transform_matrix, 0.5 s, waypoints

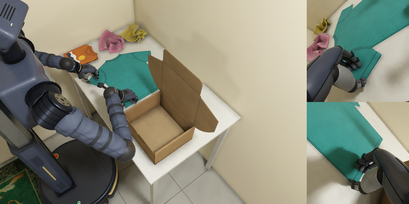R 431 -49 796, 0 0 -100, 96 26 0, 30, tips 15 24 125, 21 69 125, 4 69 125, -12 70 122, -28 72 109. L 349 215 796, 0 0 -100, -100 -9 0, 30, tips 15 -24 124, 21 -69 126, 4 -70 125, -12 -70 122, -28 -72 110. Base. Camera 79 -804 1933, 34 48 -81, 81 -58 0
right matrix: -0.263 0.965 -0.001 0.431 0.965 0.263 0.000 -0.049 0.000 -0.001 -1.000 0.796; gripper: 0.030; thumb: 0.015 0.024 0.125; index: 0.021 0.069 0.125; middle: 0.004 0.069 0.125; ring: -0.012 0.070 0.122; little: -0.028 0.072 0.109
left matrix: 0.090 -0.996 0.000 0.349 -0.996 -0.090 -0.002 0.215 0.002 0.000 -1.000 0.796; gripper: 0.030; thumb: 0.015 -0.024 0.124; index: 0.021 -0.069 0.126; middle: 0.004 -0.070 0.125; ring: -0.012 -0.070 0.122; little: -0.028 -0.072 0.110
base: 0.000 0.000 0.000

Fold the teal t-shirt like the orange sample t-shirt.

right matrix: -0.255 0.967 0.005 0.431 0.967 0.255 -0.005 -0.049 -0.007 0.004 -1.000 0.792; thumb: 0.015 0.024 0.124; index: 0.021 0.070 0.126; middle: 0.004 0.070 0.125; ring: -0.012 0.071 0.122; little: -0.027 0.073 0.109
left matrix: 0.090 -0.996 0.000 0.349 -0.996 -0.090 -0.002 0.215 0.002 0.000 -1.000 0.792; index: 0.021 -0.069 0.125; ring: -0.012 -0.071 0.122; little: -0.027 -0.073 0.110
base: 0.000 0.000 0.001
